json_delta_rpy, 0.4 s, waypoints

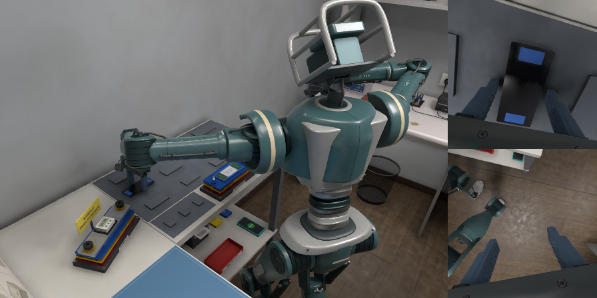R 308 -210 189, 0 0 -100, 82 -57 0, 69. L 396 535 20, 0 1 -100, 85 53 0, 66. Base. Camera -693 607 849, 79 -30 -54, -35 -94 2

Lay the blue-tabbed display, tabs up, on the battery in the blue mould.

{"right": {"position": {"x": 0.8, "y": 0.3, "z": 0.1}, "rotation": {"roll": 0.3, "pitch": 0.2, "yaw": -0.6}}, "left": {"position": {"x": 0.1, "y": -0.1, "z": 0.2}, "rotation": {"roll": -0.6, "pitch": 0.0, "yaw": -0.1}, "grip": 0.45}}
